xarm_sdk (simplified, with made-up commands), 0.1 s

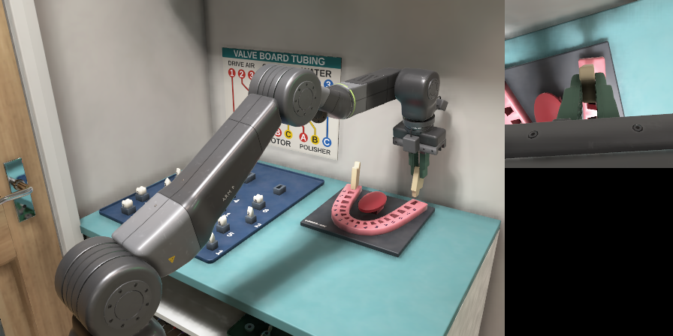R 822 -210 119, 20 -4 -98, -19 -98 0, 13. Base. Camera -256 -512 595, 73 55 -40, 59 -81 -4
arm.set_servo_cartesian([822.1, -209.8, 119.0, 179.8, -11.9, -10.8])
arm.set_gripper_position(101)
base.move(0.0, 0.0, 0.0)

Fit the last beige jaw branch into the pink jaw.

arm.set_servo_cartesian([822.5, -207.5, 119.0, 179.8, -11.8, -10.8])
arm.set_gripper_position(0)
base.move(0.1, 0.0, 0.0)
